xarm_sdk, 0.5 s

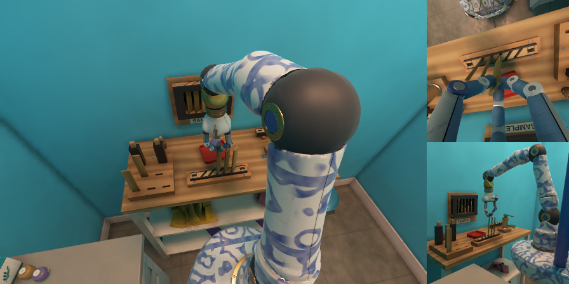R 453 41 192, -4 -4 -100, 71 71 -6, 3, tips 0 -13 147, 6 5 145, -6 5 145. Base. Camera 18 137 708, 66 -12 -74, -18 -98 0
arm.set_servo_cartesian([452.8, 41.0, 191.6, -176.5, 0.1, 135.0])
arm.set_gripper_position(20)
arm.move_thumb(0.0, -12.8, 146.6)
arm.move_index(6.4, 5.1, 145.4)
arm.move_middle(-6.3, 4.9, 145.3)
base.move(0.0, 0.0, 0.0)

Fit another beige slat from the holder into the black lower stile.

arm.set_servo_cartesian([453.1, 40.1, 179.4, -176.7, 0.3, 135.1])
arm.set_gripper_position(0)
arm.move_thumb(0.0, -5.6, 143.2)
arm.move_index(0.7, 0.8, 142.3)
arm.move_middle(-0.7, 0.1, 141.5)
base.move(-0.1, -0.1, 0.0)
